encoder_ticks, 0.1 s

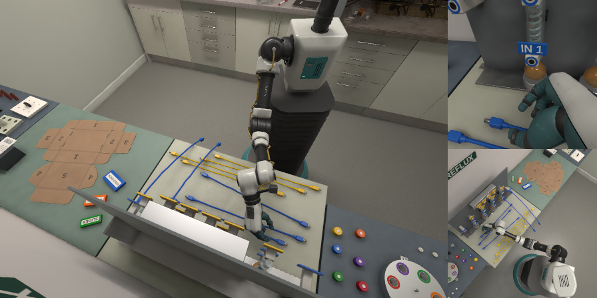R joints 40 7 74 23 -61 35, 698 -217 881, 26 58 -77, 91 -41 0, 16, tips 15 25 125, 15 68 126, 6 44 74, -10 40 66, -21 39 60. Torso joints 313. Base. Camera 872 -352 1679, -57 -4 -82, -2 100 -4
2509,2130,2889,2304,1349,2441,16,15,25,125,15,68,126,6,44,74,-10,40,66,-21,39,60,313,0,0,2048

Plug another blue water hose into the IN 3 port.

2512,2125,2879,2316,1355,2423,16,15,25,124,14,68,125,6,44,75,-10,40,66,-21,39,60,313,0,0,2048
